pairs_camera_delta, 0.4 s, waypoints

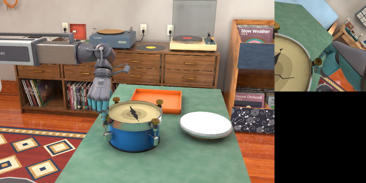R -118 86 1057, -1 94 35, -9 35 -93, 14, tips 15 24 122, 15 71 122, 6 35 82, -9 31 76, -18 32 68. Base. Camera 592, 0 -94 -35

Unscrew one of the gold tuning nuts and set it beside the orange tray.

position x=+0 y=+0 z=+0 rotation rx=+0.0 ry=-0.1 rz=+0.1 grip=-7 thumb thumb_x=-1 thumb_y=+2 thumb_z=+0 index index_x=+0 index_y=-8 index_z=+0 middle middle_x=-1 middle_y=+2 middle_z=+5 ring ring_x=+0 ring_y=+0 ring_z=+1 little little_x=+0 little_y=+0 little_z=+3 | base forward=+0 left=+0 turn_left=+0.0
